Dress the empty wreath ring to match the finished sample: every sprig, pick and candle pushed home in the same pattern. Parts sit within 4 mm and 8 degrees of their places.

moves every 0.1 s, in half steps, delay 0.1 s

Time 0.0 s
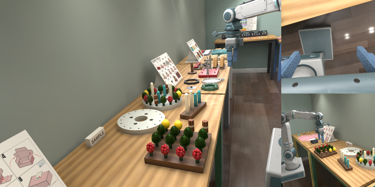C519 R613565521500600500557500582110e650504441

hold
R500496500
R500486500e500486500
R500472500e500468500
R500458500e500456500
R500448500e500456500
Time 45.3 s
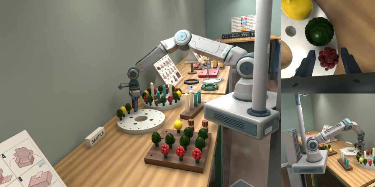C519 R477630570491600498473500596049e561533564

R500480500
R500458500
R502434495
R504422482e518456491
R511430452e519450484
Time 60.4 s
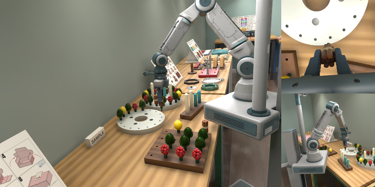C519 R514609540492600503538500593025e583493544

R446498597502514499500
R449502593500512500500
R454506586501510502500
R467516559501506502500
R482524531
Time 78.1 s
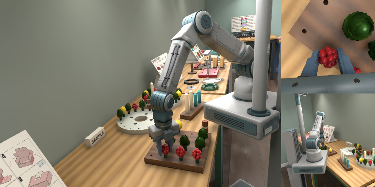C519 R510629440497600508594500534034e559511479

R501434502
R501416511
R501412533500502500500
R503422559
R502444584
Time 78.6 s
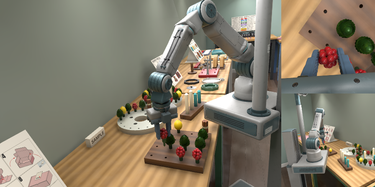C519 R511609446497600508594500533034e567499486

R503466599500502500500
R503488606
R503498608500502500500
R505506607
R505506607502504499500
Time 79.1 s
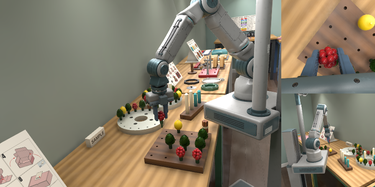C519 R512605473496600508595501532034e574491500

R503508608
R503506608500504500500
R503508608
R503508608500502500500e508496555
R505508607
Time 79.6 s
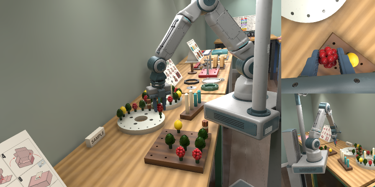C519 R513607502497600508596500530034e576489513

R503506608500502500500
R503506608500504500500
R505508607
R503508608
R504510606
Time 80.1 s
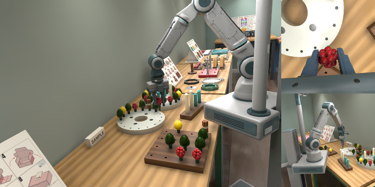C519 R514609531497600508596500528034e578490526

R503518599500502500500
R504528588
R502536557
R502536526
R501522506
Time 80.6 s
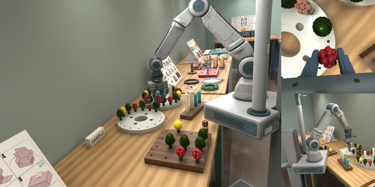C519 R515617549498600508596500527034e575494535

R500508500
hold
hold
R499510498
R501520497
R502530499
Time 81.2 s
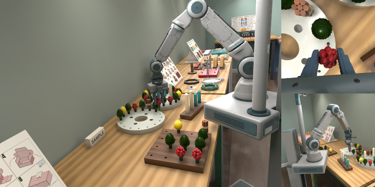C519 R515619549497600508596500527034e573496535

R500532500
R500532500
R500530500
R502530499
R502526499
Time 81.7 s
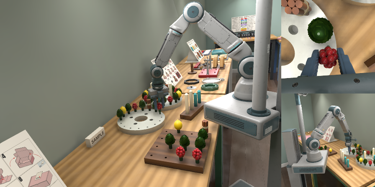C519 R515627549498600508596500527034e569500536

R500516500
hold
hold
R500504500500500500515
hold
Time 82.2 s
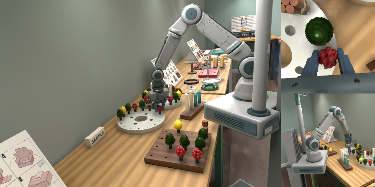C519 R515630549497600508596500527034e568501536

hold
hold
hold
hold
R500482500
R501462497
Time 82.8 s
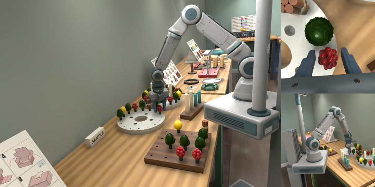C519 R515630549497600508596500527049e568500536

R503450479
R506452454
R507466420499496498500
R508480397e510480454
R511488389500496500500
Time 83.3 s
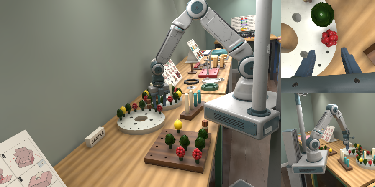C519 R516619537498600508596500529049e573493527

R511490389500496500503
R510490387500494500500
R512492386500494500500
R512490386500494500500
R511490389500494500500
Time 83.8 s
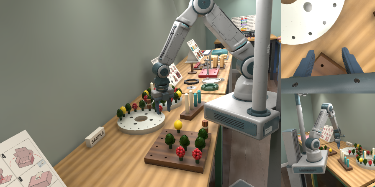C519 R518617507497600509595500533052e574490512

R511490389500494500500
R510492387500494500500
R510490387500494500500
R510490387499492498500
R510490387499494498500e493510456
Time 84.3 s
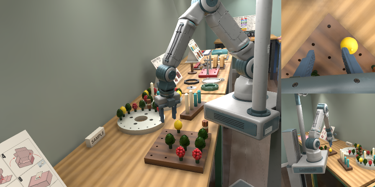C519 R521614477497600509593500538052e574491498

R510492387500494500500e493512454
R510492387
R512492386498494501500
R510492392
R510496401500496500500
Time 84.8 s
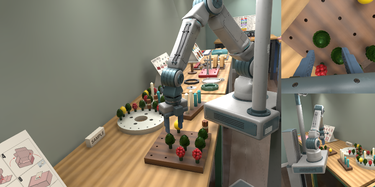C519 R524612447496600508590500543052e573495485

R507506425
R505516453
R502512481
R500504496
hold
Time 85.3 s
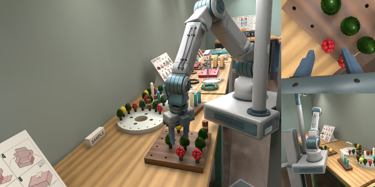C519 R525614433496600508590500544052e571499478

hold
R501516502
R501534502
R503554501
R502564499
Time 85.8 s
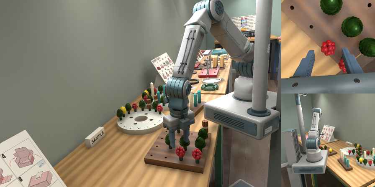C519 R525620433496600508590500544052e569502476

R503558501
R501542502
R500522500
R500508500
hold
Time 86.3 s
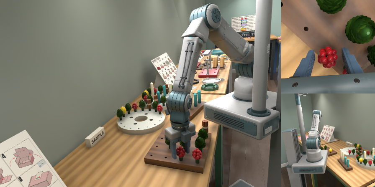C519 R525630433496600508590500544052e566507472

R500498500500500500460
R500498500500500500460
R500500500500500500460
R501500502500500500490
R501500502500500500490
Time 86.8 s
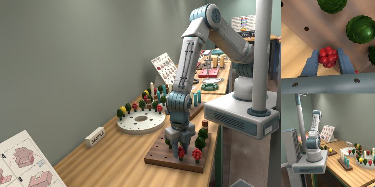C519 R525630433496600508590500544034e566507473

R500500500500500500490
hold
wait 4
R502480499
R500458500
R498428505e521464532
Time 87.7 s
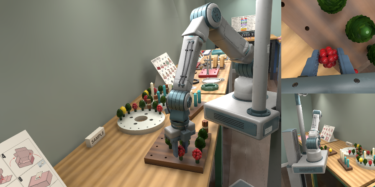C519 R525626433496600508590500544034e567505474

R491410513498502501500
R475410535
R457424558500504500500
R443452578502504499500
R436478591502506499500
